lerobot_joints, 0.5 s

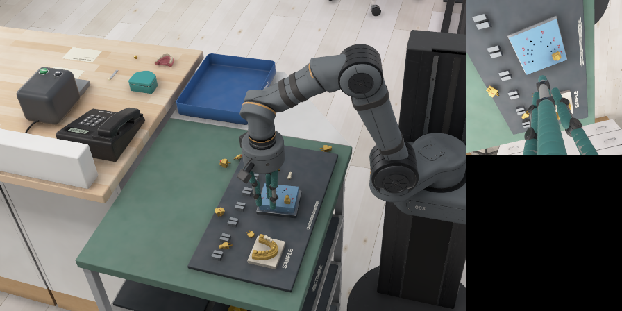R joints 38 38 11 111 -19 68 56, 251 -395 94, -1 0 -100, -48 88 0, 27. Torso joints 681. Base. Camera 1315 -8 1255, -69 -30 -66, -33 94 -9
{"j1.pos": 38.4, "j2.pos": 38.2, "j3.pos": 11.1, "j4.pos": 111.1, "j5.pos": -19.1, "j6.pos": 67.9, "j7.pos": 56.3, "grip.pos": 21, "t1.pos": 681.2, "forward.pos": 0.0, "left.pos": 0.0, "turn_left.pos": 0.0}

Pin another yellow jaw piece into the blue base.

{"j1.pos": 34.6, "j2.pos": 31.2, "j3.pos": 31.9, "j4.pos": 85.1, "j5.pos": -20.7, "j6.pos": 73.8, "j7.pos": 85.2, "grip.pos": 38, "t1.pos": 681.2, "forward.pos": -0.1, "left.pos": 0.0, "turn_left.pos": 0.0}
